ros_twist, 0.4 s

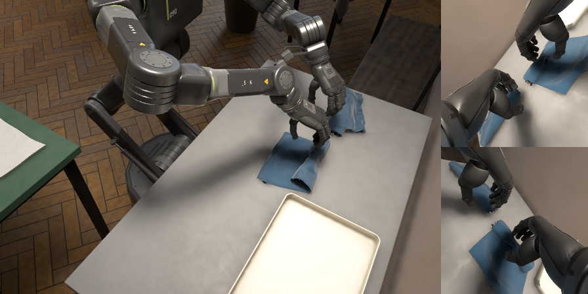R 550 -120 79, 3 1 -100, 92 40 3, 40, tips 15 19 124, 21 74 125, 4 74 126, -12 74 121, -27 76 110. L 550 6 79, 2 -1 -100, -91 42 -2, 40, tips 15 -19 124, 21 -74 125, 4 -74 125, -12 -74 122, -27 -76 109. Base. Camera 640 -801 767, -30 58 -75, 88 48 1

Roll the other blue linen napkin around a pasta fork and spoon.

right_twist: {linear: {x: -0.111, y: -0.207, z: -0.030}, angular: {x: 0.00, y: 0.05, z: -0.05}}
right_gripper: {position: 0.040}
right_thumb: {thumb_x: 0.000, thumb_y: 0.000, thumb_z: 0.000}
right_index: {index_x: 0.000, index_y: 0.000, index_z: 0.000}
right_middle: {middle_x: 0.000, middle_y: 0.000, middle_z: 0.000}
right_ring: {ring_x: 0.000, ring_y: 0.000, ring_z: 0.000}
right_little: {little_x: 0.000, little_y: 0.000, little_z: 0.000}
left_twist: {linear: {x: -0.099, y: -0.209, z: -0.030}, angular: {x: 0.01, y: 0.04, z: -0.03}}
left_gripper: {position: 0.040}
left_thumb: {thumb_x: 0.000, thumb_y: 0.000, thumb_z: 0.000}
left_index: {index_x: 0.000, index_y: 0.000, index_z: 0.000}
left_middle: {middle_x: 0.000, middle_y: 0.000, middle_z: 0.000}
left_ring: {ring_x: 0.000, ring_y: 0.000, ring_z: 0.000}
left_little: {little_x: 0.000, little_y: 0.000, little_z: 0.000}
cmd_vel: {linear: {x: 0.000, y: 0.000}, angular: {z: 0.000}}
